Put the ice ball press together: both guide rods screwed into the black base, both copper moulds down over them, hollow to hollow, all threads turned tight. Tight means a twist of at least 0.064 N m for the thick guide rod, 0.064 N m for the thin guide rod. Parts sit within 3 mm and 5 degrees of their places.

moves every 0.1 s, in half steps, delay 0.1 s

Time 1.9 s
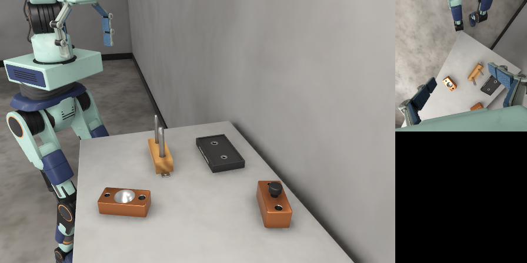C528 R430550450500600500546500589138e379453516

hold
B500499502
B498496506
B496492513
B494488520
B493484526
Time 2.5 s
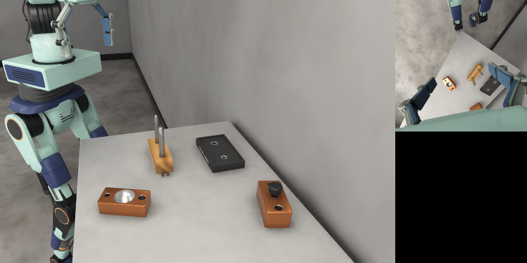C528 R430550450500600500544500590138e377453515

B492481531
B491477537
B489474543
B488471548
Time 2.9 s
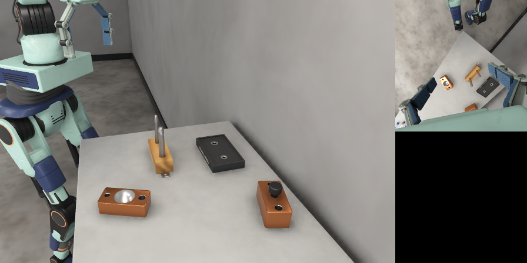C528 R431550451500600500535500594138e371453510

B487469552
B486466555
B486464558
B485462561
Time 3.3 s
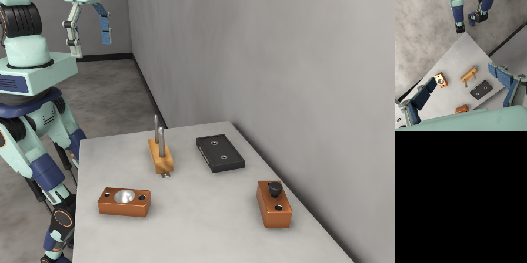C528 R432550453500600500519500598138e364453501

B485461563
B484461565
B484461565
B484460565
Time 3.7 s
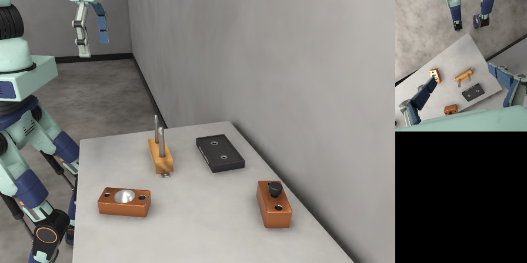C528 R433550455500600500500500600138e357453490

B485460564
B485462562
B485463561
B486465558
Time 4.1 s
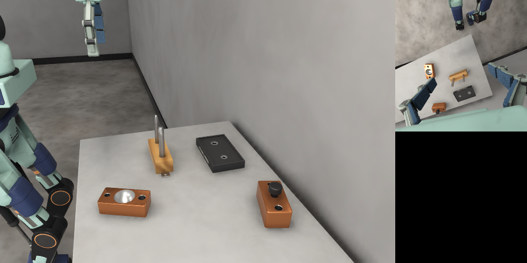C528 R434550458500600500481500598138e352453477

B487467554
B487469550
B488472546
B490475541
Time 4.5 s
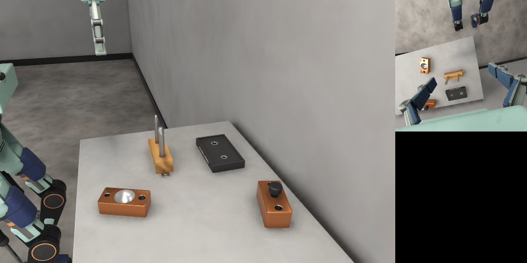C528 R434550460500600500466500594138e350453466

B491479535
B492482530
B494486524
B495489518
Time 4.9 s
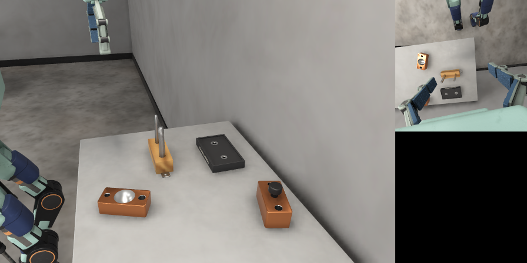C528 R434550462501600500456500590138e350453460

B497493511
B499497505
B500498501
B500496500
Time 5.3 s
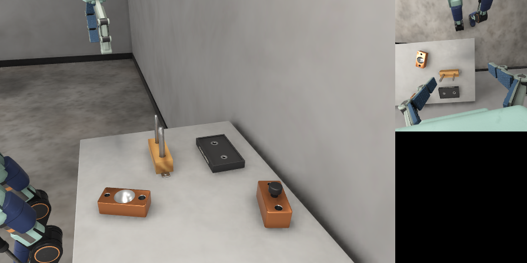C528 R434550462501600500454500589138e350453458

B500493500
B501489500
B501485500
B502482500
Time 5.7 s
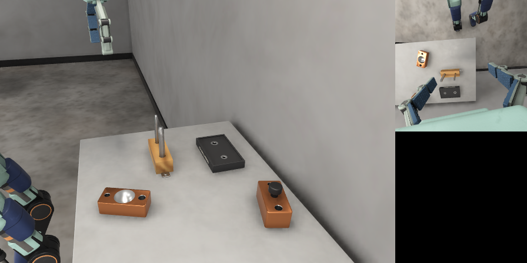C528 R436550459501600500454500589138e353453454

B502479500
B502477501
B502475501
B502472501
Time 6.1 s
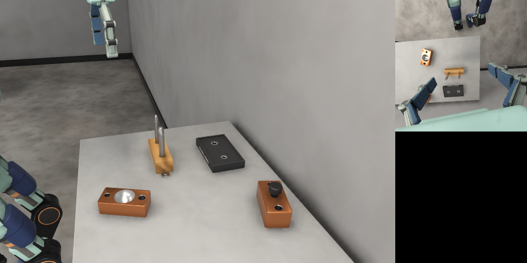C528 R441550451501600500454500589138e358453446

B503469500
B503467500
B503466500
B503465501
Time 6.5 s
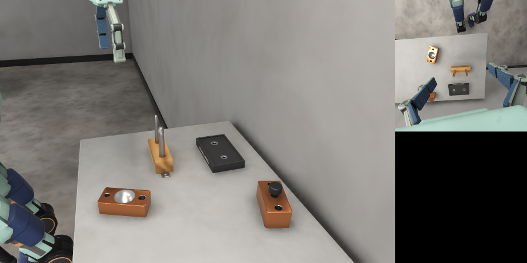C528 R449550440500600500454500589138e366453434

B503463501
B503462501
B503461500
B504460500
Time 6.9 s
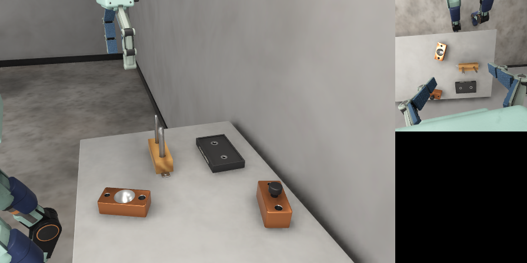C528 R457550427501600500453500588138e374453420

B504460501
B504461501
B503461501
B503462500
